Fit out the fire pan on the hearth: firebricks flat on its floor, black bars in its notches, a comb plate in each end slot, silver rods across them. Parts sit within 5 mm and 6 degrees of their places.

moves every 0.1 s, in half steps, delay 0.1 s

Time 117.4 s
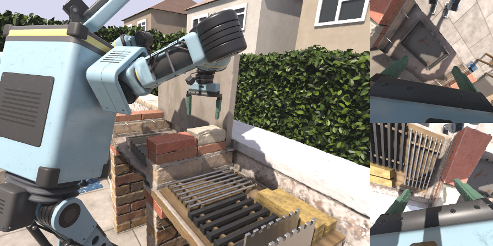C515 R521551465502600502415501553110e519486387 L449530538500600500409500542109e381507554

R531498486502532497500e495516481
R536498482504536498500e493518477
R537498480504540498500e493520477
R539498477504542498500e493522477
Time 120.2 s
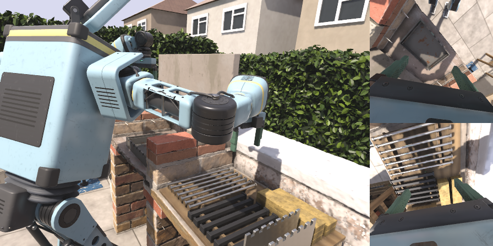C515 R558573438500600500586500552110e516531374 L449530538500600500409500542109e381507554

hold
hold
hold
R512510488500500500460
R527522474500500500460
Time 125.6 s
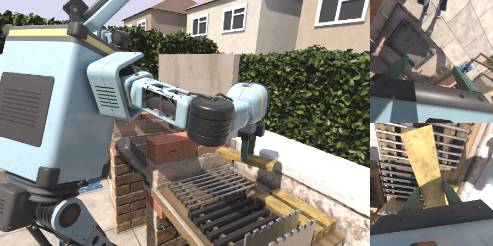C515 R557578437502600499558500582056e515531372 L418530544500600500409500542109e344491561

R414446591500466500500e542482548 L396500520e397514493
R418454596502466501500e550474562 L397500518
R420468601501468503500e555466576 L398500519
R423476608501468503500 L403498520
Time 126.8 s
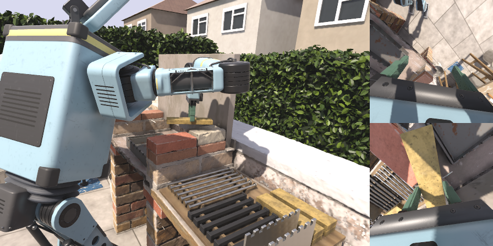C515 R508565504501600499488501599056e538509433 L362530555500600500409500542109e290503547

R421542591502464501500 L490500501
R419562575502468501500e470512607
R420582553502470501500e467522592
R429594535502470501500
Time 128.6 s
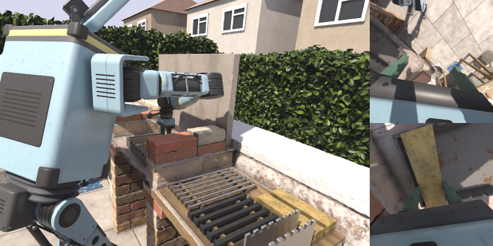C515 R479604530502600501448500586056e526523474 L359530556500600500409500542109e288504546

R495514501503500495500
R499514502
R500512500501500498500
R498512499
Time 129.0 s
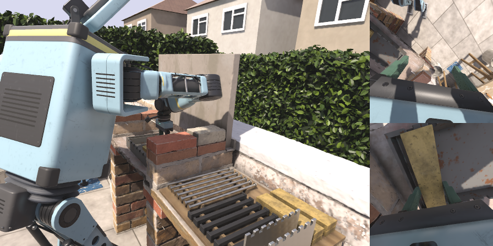C515 R478608530505600503448500586056e525524476 L359530556500600500409500542109e288504546

R493514496
R495516497
R498516499498500503500
R502522501496500507500
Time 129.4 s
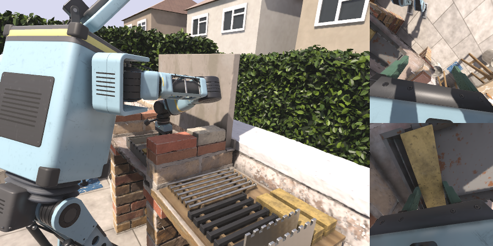C515 R477611530505600503448500586056e524526476 L359530556500600500409500542109e288504546

R503528502495500509500e497514501
R503532502496500507500e495514504
R502530501e494514506
R500526500
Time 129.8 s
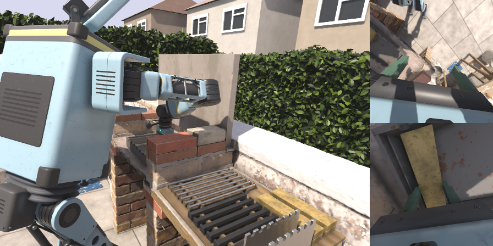C515 R477618530500600500449500586056e523531477 L359530556500600500409500542109e288504546

R500516500
hold
hold
R500498500
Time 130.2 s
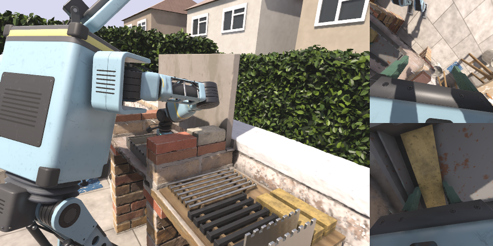C515 R477622530500600500448500586056e523532477 L359530556500600500409500542109e288504546

hold
R500500500500500500510
R500500500500500500507
hold
hold
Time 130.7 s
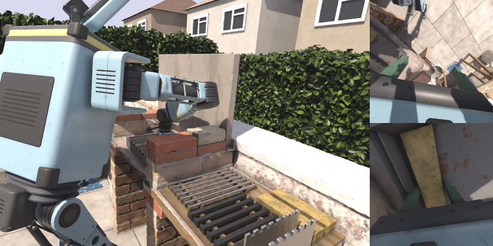C515 R478622530500600500448500586063e523532477 L359530556500600500409500542109e288504546

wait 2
R500480500
R500452500
R505420499
R510398494500502500500e519442479
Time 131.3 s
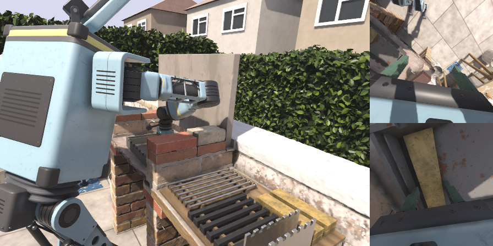C515 R478615530500600500449500586063e525527475 L359530556500600500409500542109e288504546

R524384491500510500500e524434467
R540384484498520499500e527438453
R555388477498526499500e530446441
R567396469500528500500e530456429
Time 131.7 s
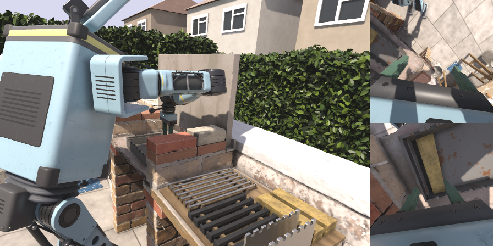C515 R483594528500600500455500590063e529517469 L359530556500600500409500542109e288504546

R573408455500530500500e529462415
R574422437498532499500
R573446418498534499500
R573470403497536501500
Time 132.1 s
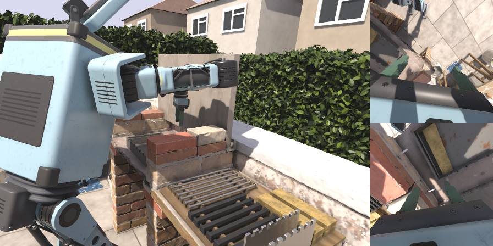C515 R498573519501600501477500597063e535508450 L359529556500600500409500542109e288504545

R570484395498534499500
R568494391498530499500
R566504390500528500500
R567508393500528500500
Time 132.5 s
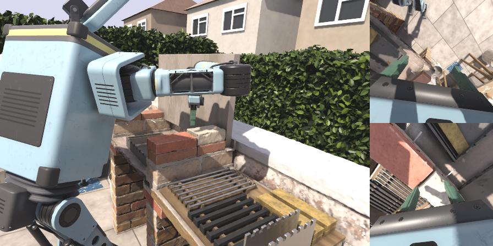C515 R515569493500600500504500600063e537514415 L359530556500600500409500542109e288504546

R570514395498528499500
R571520398498528499500
R575528403500530500500e453538398
R579534405500534500500e453540414 Le502504504
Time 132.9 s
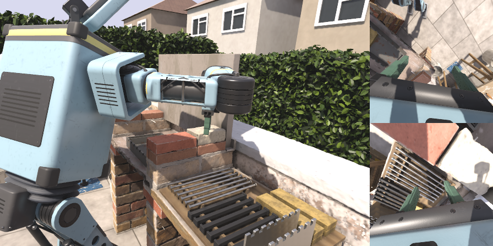C515 R531572471500600500525500597063e529522391 L359530556500600500409500542109e288504546

R580540407498534499500e456532428
R581542413498532499500e462522443
R580546415498530499500e464514454
R581548413500530500500e468512463
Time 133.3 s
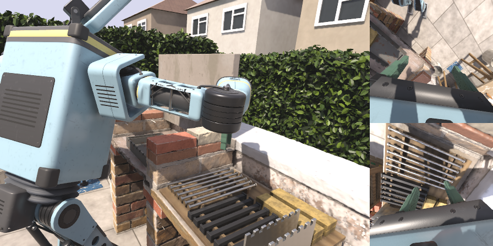C515 R548581450500600499548501588063e520528377 L359530556500600500409500542109e288504545

R583548414501530498500e473512470
R583546414499530497500e482508480
R583544414498528499500e490506489
R583546414500530500500e496504495
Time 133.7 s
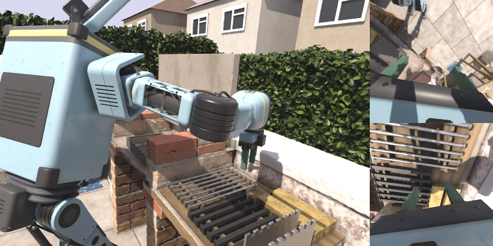C515 R564590434500600499565501576063e516529373 L359530556500600500409500542109e288504545

R581548413501530498500e506504506
R582546416499530497500e514500513
R571542426498528499500e518502520 Le501502503
R558534444501522498500e520504525
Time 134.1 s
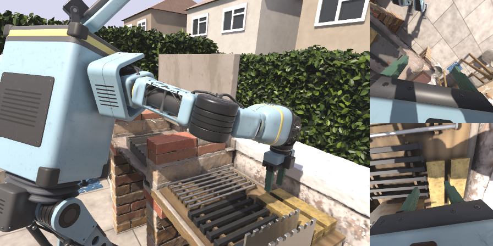C515 R583601412500600498582501558063e518530375 L359530556500600500409500542109e288504546

R539532465499514497500
R521530484
R506526494
R502516501
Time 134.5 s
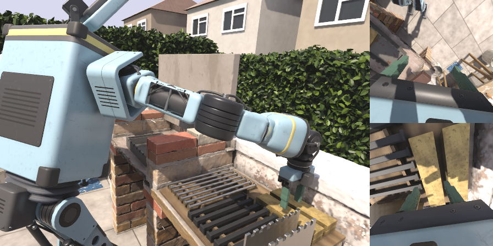C515 R590608405501600498586501551063e520531379 L359530556500600500409500542109e288503545

R501510503
hold
R500500500
hold
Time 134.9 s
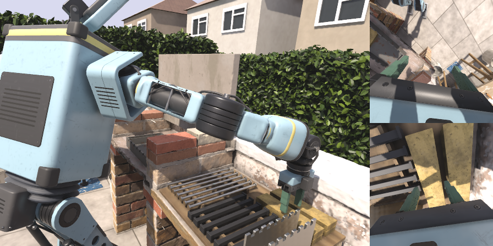C515 R590609405501600498586500551063e521531379 L359530556500600500409500542109e288503545

hold
hold
R500510500501500503500
R502518501
R502520501
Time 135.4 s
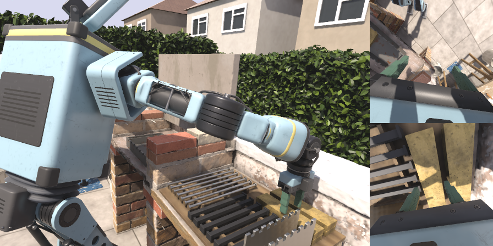C515 R590611405500600498586501551063e522531380 L359530556500600500409500542109e288503545

R502518501
R500516500
R500512500
R500506500
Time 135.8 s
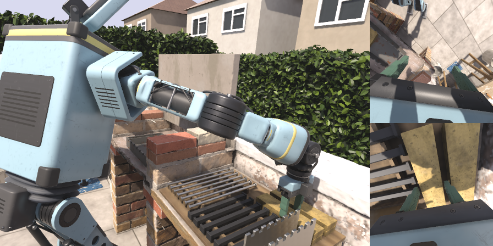C515 R590614405500600498586501551063e522531382 L359530556500600500409500542109e288503545

hold
hold
R500500500500500500460
R500500500500500500460
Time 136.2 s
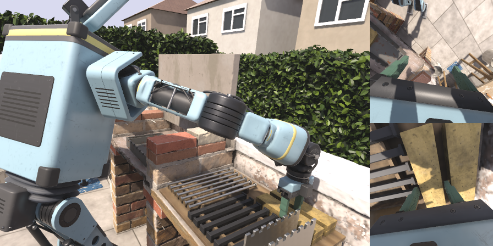C515 R590615405500600498586501551056e523531382 L359530556500600500409500542109e288503545

R500500500500500500460
R500500500500500500490
R500500500500500500490
R500500500500500500490
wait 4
R499478502
R493454508500498500500
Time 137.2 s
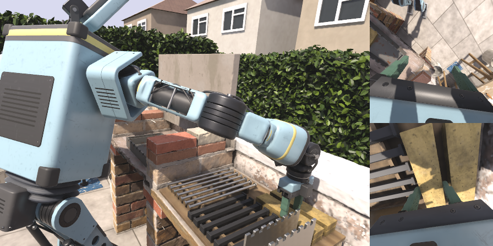C515 R590614405500600498586501551056e522531381 L359530556500600500409500542109e288503545

R471436529500490500500
R445426554500482500500e469502461
R431426571500476500500
R422430582502472501500
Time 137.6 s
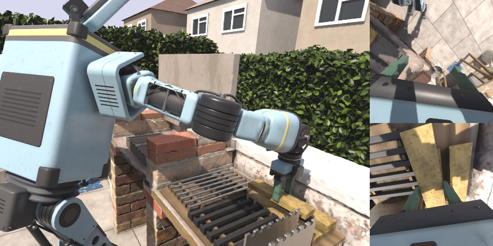C515 R580599415501600498579501561056e516530374 L359530556500600500409500542109e288503545

R418434584502472501500
R416434585502472501500e494500494
R417434583502472501500e502502504
R418434584502472501500e513498514
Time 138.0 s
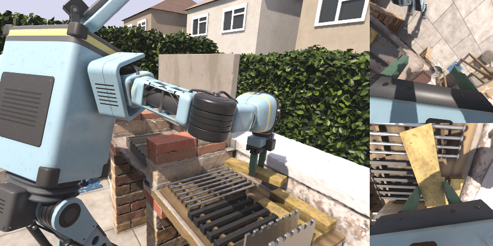C515 R563586433501600498565500576056e515529372 L359530556500600500409500542109e288504545

R417432586499470502500e524490526
R417434586499470502500e531488534
R416436588502470501500e535488543
R419440587502470501500
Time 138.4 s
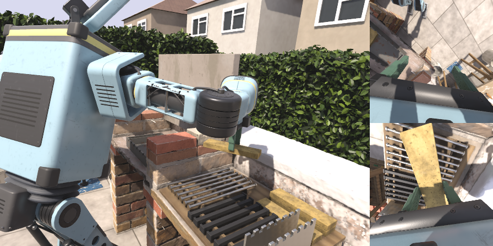C515 R548574449501600498550501587056e519527376 L359530556500600500409500542109e288503545

R420446593501470503500
R419456599499470502500
R422468605500470500500
R426476607502472501500
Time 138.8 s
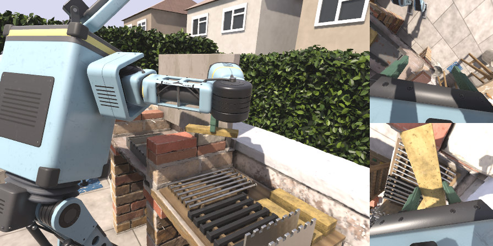C515 R529563472501600499527501596056e532520396 L359530556500600500409500542109e288503545

R428484611501474503500
R432492613499472502500e530458631
R432496616502472501500e516458635
R432498616502472501500e505464635
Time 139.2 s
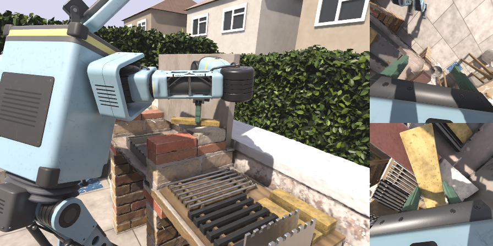C515 R514562497501600499506501600056e538511424 L359530556500600500409500542109e288503545

R430506612502470501500e493476635
R428518608502470501500e482486633
R425536600502470501500e474494624
R424556590502470501500e467508615
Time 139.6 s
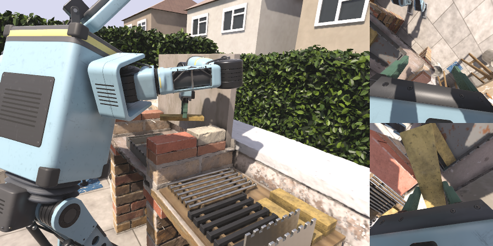C515 R500565517501600499487501599056e536508445 L359530556500600500409500542109e288504545

R427570578502470501500e465524604
R428586564500472500500e462534593
R430594556502472501500e457542586
R431592555502472501500e454544579
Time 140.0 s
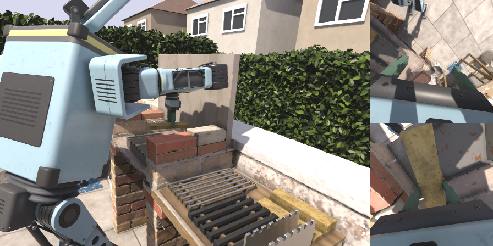C515 R483582533501600499466501594056e529512468 L359530556500600500409500542109e288504545

R439590545500474500500e455548569
R449576540502478501500e459542555
R469558526502486501500e471530534
R486542513
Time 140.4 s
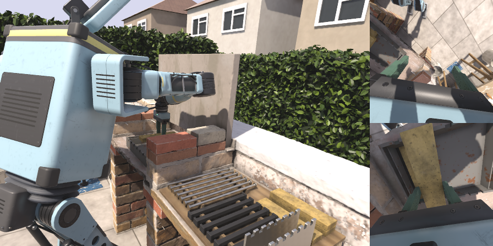C515 R470601542500600500449500586056e518523485 L359530556500600500409500542109e288504545

R497528505
R502516501
R503508499
hold
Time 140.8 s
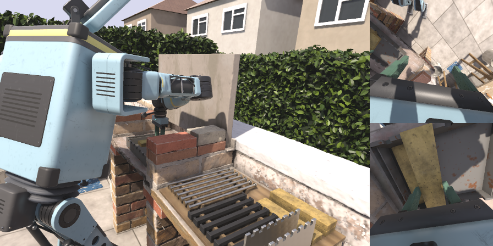C515 R470606542500600500448500586056e517526485 L359530556500600500409500542109e288504545

R500498500
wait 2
R500498500503500495500
R501500503506500490500
R501506503505500491500
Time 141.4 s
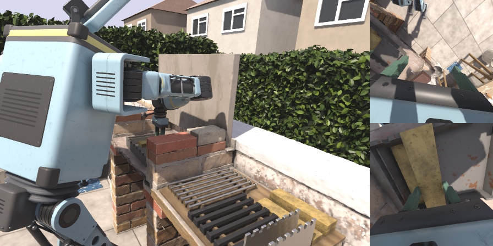C515 R470607543503600502449500586056e516526486 L359530556500600500409500542109e288504545

R500510500
R498514496
R495514497
R495516497
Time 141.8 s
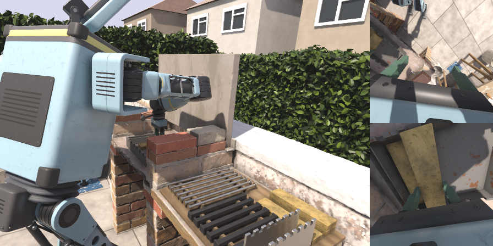C515 R470610543505600503449500586056e516528487 L359530556500600500409500542109e288504545

R498518499499500502500
R502522501496500507500
R503528502494500510500
R503530502e496516500
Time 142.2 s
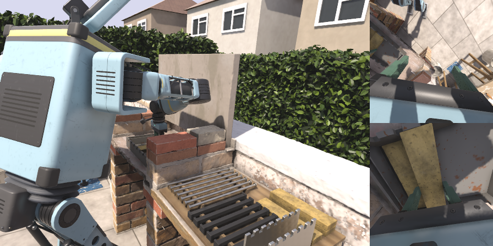C515 R469615543502600501449500586056e515532486 L359530556500600500409500542109e288504545

R503526499e495510501
R502516492e501506498
R506508485e508502491
R509498484e512498488
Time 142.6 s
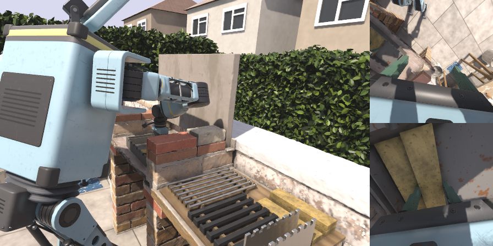C515 R470620542501600500449500586056e515533486 L359530556500600500409500542109e288504545

R511494485e512496488
R508498486e511498490
R506498490e507498492
Re502498497
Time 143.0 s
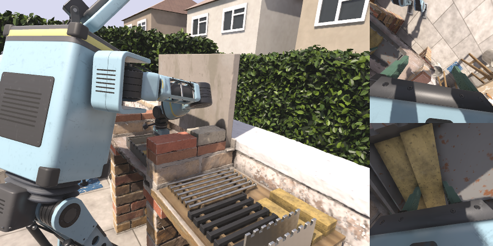C515 R472620539501600501449500586056e517533484 L359530556500600500409500542109e288503545

R498500499
hold
hold
hold
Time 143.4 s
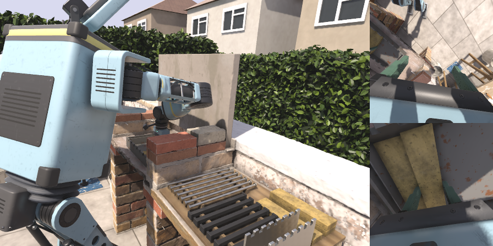C515 R472621539501600501449500586056e517533484 L359530556500600500409500542109e288503545

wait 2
R500500500499500502510
R500500500499500502507
R500500500500500500500
hold
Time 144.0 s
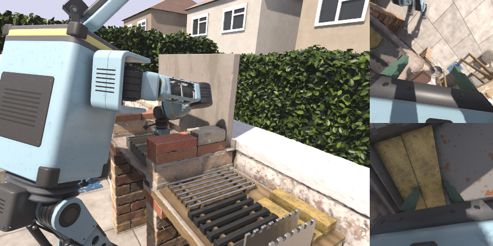C515 R472620539500600500449500586063e517533484 L359530556500600500409500542109e288503545

hold
hold
R501478498
R504450498500502500500
R517420491500508500500
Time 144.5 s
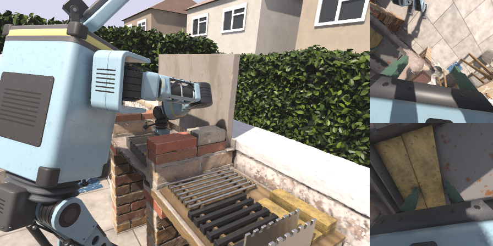C515 R472617539500600500449500586063e518531483 L359530556500600500409500542109e288503545

R531402479500514500500e536442466
R549394468500520500500e545436447
R561394459500524500500e548440430
R568394454501528498500
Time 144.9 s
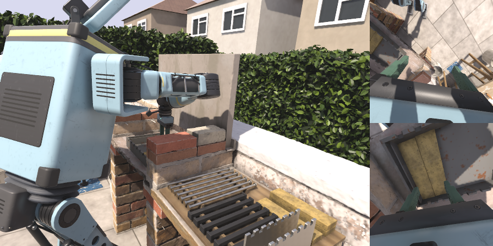C515 R480596534501600501459499591063e527518472 L359530556500600500409500542109e288504545

R571398449501530498500
R572410440500530500500
R574424425500530500500
R576446410500532500500e527484382
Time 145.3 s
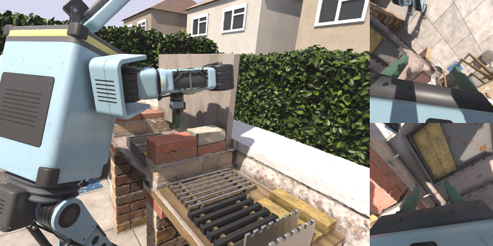C515 R494577524501600502478498597063e534512457 L359530556500600500409500542109e288504545

R575464400500532500500
R571482391500530500500
R570494388499528497500
R570504388498528499500
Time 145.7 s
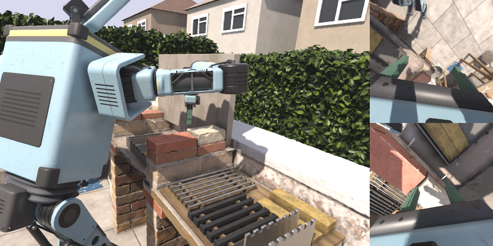C515 R512568500502600503503497600063e538513422 L359530556500600500409500542109e288504545

R572508392500528500500
R578514395501526498500
R584520401501526498500
R589528411500528500500
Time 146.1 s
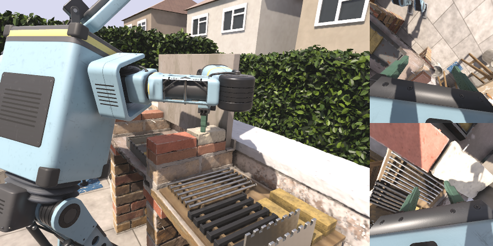C515 R528571476503600503523496597063e531521394 L359530556500600500409500542109e288504545

R594536418500532500500e459526427 Le499500502
R597540422501532498500e466522443
R599542426501530498500e471518455
R601544427501528498500e479510469
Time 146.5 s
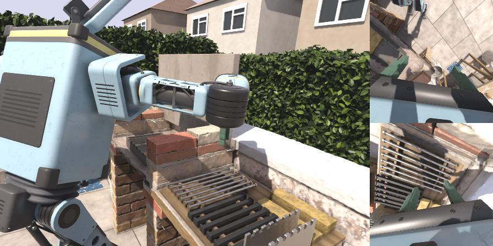C515 R546577460504600503542496590063e524525383 L359530556500600500409500542109e288504545

R601548427500528500500e488508481 Le501506505
R602546428501528498500e491504488
R601546427501528498500e502502501
R601544427501528498500e508500507
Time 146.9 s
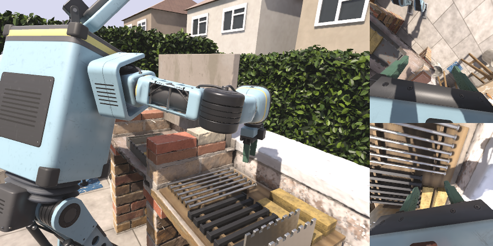C515 R570588442505600502563495578063e521526379 L359530556500600500409500542109e288504545

R602544428501528498500e517496519
R600544431501528498500e522494534
R597544434501528498500e528496547
R588540440501526498500
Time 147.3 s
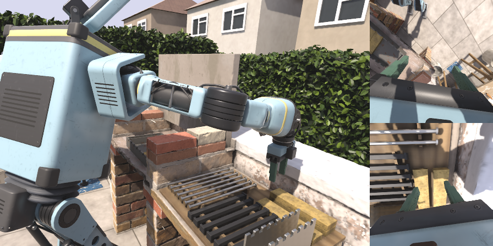C515 R592598425505600502577495563063e526526385 L359530556500600500409500542109e288504546

R577534448501524498500
R554536462499516497500
R532532484
R514526496
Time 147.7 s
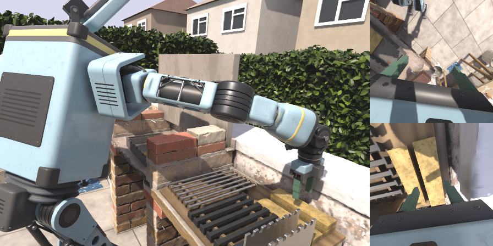C515 R605606415506600502586494551063e532524397 L359530556500600500409500542109e288504545

R504518500
R502510501
hold
hold
